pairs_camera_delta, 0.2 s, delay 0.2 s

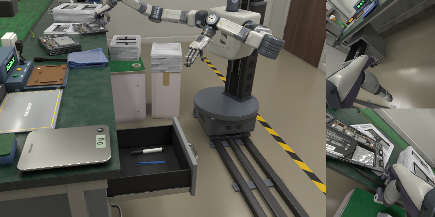R -400 -547 1989, -6 88 48, -99 1 -14, 14, tips 17 26 106, 18 68 108, 6 43 74, -10 40 66, -22 39 60. L 164 -247 1587, -1 87 49, 81 -28 52, 96, tips 15 12 123, 21 -106 124, 4 -106 125, -13 -107 122, -28 -104 102. Base. Camera 1236, 1 -87 -48

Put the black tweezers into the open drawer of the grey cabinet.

R: position x=+0 y=+1 z=+1 grip=-5 thumb thumb_x=+1 thumb_y=+5 thumb_z=+1 index index_x=+1 index_y=-5 index_z=+0 middle middle_x=+0 middle_y=+0 middle_z=+0 ring ring_x=+0 ring_y=+0 ring_z=+1 little little_x=+0 little_y=+0 little_z=+1 | L: position x=+0 y=+0 z=+0 | base forward=+0 left=+0 turn_left=+0.0
